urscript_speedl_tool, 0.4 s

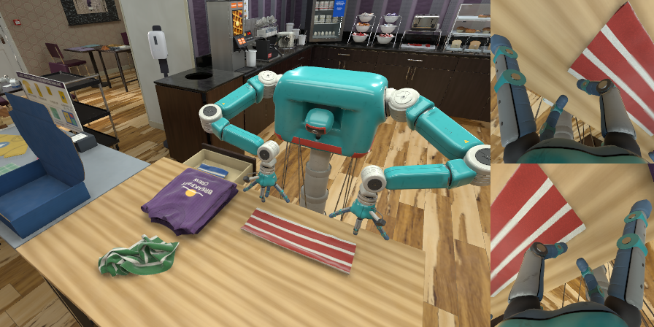R 67 715 827, -4 100 -8, 40 9 91, 24, tips 0 -19 123, 93 0 111, 0 18 123, -96 0 108. L 386 717 648, -5 100 -7, -55 -9 -83, 24, tips 0 19 123, 95 0 110, 0 -19 123, -96 0 108. Base. Camera 1590, -1 55 84, 100 2 0

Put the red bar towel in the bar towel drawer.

speedl(in_tool([0.000, 0.000, 0.000, 0.00, 0.00, 0.00]), a=5) # right
rq_move(207) # right
set_thumb([0.000, 0.000, 0.000]) # right
set_index([0.000, 0.000, 0.000]) # right
set_middle([0.000, 0.000, 0.000]) # right
set_ring([0.000, 0.000, 0.000]) # right
speedl(in_tool([-0.002, -0.001, -0.002, 0.00, 0.00, 0.00]), a=5) # left
rq_move(205) # left
set_thumb([0.000, 0.000, 0.000]) # left
set_index([0.000, 0.000, 0.000]) # left
set_middle([0.000, 0.000, 0.000]) # left
set_ring([0.000, 0.000, 0.000]) # left
set_base([0.000, 0.000, 0.000])
